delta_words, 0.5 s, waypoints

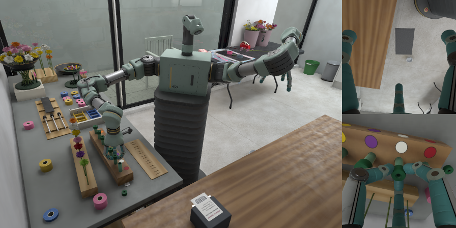R -244 757 850, -4 100 1, 23 2 -97, 18, tips 0 -18 145, 15 8 145, -15 8 145. L 590 453 1130, 0 100 0, -98 0 20, 142, tips 0 82 147, 71 -41 147, -71 -41 147. Base. Camera 858, 2 51 86, 100 -4 0

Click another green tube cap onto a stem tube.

R down 17 away 1 tipaway 0 open 1t500527484i468482474m531483476 L left 1 near 2 tipaway 0 B500500500
